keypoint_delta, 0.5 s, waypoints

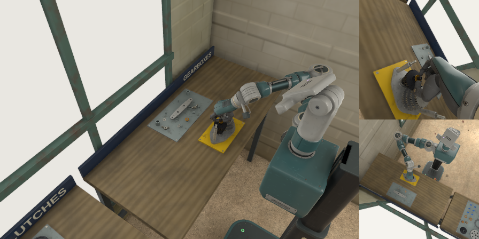R 197 986 909, 1 99 12, -100 0 7, 7, tips 17 31 107, 18 62 108, 6 44 65, -11 43 57, -22 42 52. Base. Camera 1091, 0 73 68, 100 0 0

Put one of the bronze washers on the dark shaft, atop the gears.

R500504500493501500508501499t500502499i501495498m500500500r500500500l501499501 B500500500
